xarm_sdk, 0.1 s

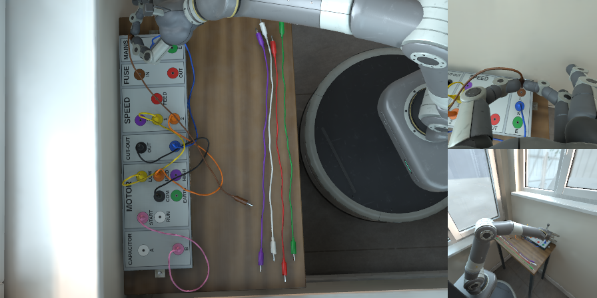R 639 -442 135, 76 -24 -60, -32 -95 -2, 4, tips 0 -15 159, 30 94 176, 0 12 161, -30 94 176. Base. Camera 614 12 1373, -4 -11 -99, -90 43 -1
arm.set_servo_cartesian([638.6, -441.9, 134.8, -178.4, -52.9, -19.7])
arm.set_gripper_position(21)
arm.move_thumb(0.0, -15.1, 158.7)
arm.move_index(30.3, 94.3, 176.2)
arm.move_middle(0.0, 11.9, 160.7)
arm.move_ring(-30.3, 94.5, 176.3)
base.move(0.0, 0.0, 0.0)

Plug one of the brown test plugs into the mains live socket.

arm.set_servo_cartesian([638.7, -441.8, 133.1, -178.4, -52.9, -19.6])
arm.set_gripper_position(0)
arm.move_thumb(0.0, -5.2, 152.7)
arm.move_index(30.3, 92.4, 177.7)
arm.move_middle(0.0, -2.6, 152.7)
arm.move_ring(-30.3, 92.5, 177.7)
